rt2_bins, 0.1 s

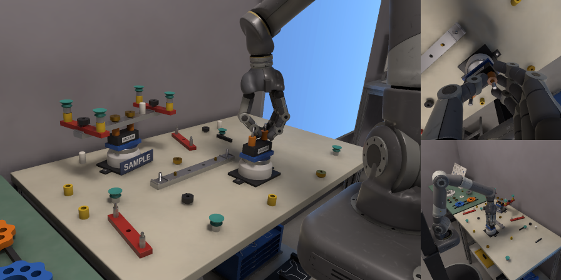R 451 -136 129, -10 -10 -99, -63 -77 14, 14, tips 0 -17 175, 30 13 176, 0 20 178, -30 12 176. Base. Camera -74 634 428, 64 -68 -34, -71 -70 6

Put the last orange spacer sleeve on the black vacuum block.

0 128 128 127 128 128 128 255 128 128 128 128 128 128 128 128 128 128 128 128 128 128 128
